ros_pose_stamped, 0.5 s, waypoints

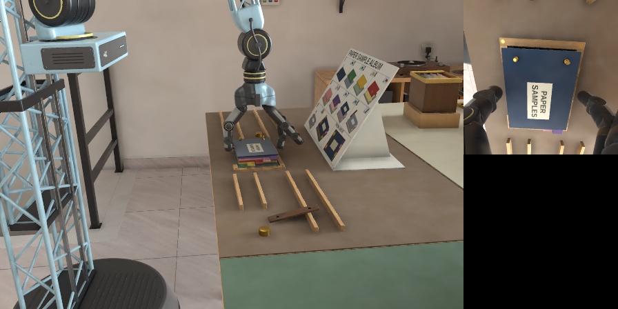R 586 -111 43, -1 -2 -100, 100 7 -1, 125, tips 0 -76 176, 30 124 158, 0 72 178, -30 123 159. Camera 526 -1330 448, -1 94 -34, 100 -1 -3
pose: {position: {x: 0.5863, y: -0.1113, z: 0.0427}, orientation: {x: 0.680, y: 0.733, z: -0.009, w: 0.002}}
gripper: {position: 0.1251}
thumb: {thumb_x: 0.0000, thumb_y: -0.0760, thumb_z: 0.1763}
index: {index_x: 0.0303, index_y: 0.1237, index_z: 0.1576}
middle: {middle_x: 0.0000, middle_y: 0.0724, middle_z: 0.1782}
ring: {ring_x: -0.0303, ring_y: 0.1226, ring_z: 0.1589}

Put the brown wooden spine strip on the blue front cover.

pose: {position: {x: 0.5884, y: -0.1253, z: 0.0705}, orientation: {x: 0.704, y: 0.710, z: -0.010, w: 0.002}}
gripper: {position: 0.1010}
thumb: {thumb_x: 0.0000, thumb_y: -0.0632, thumb_z: 0.1763}
index: {index_x: 0.0303, index_y: 0.1244, index_z: 0.1569}
middle: {middle_x: 0.0000, middle_y: 0.0586, middle_z: 0.1781}
ring: {ring_x: -0.0303, ring_y: 0.1246, ring_z: 0.1569}
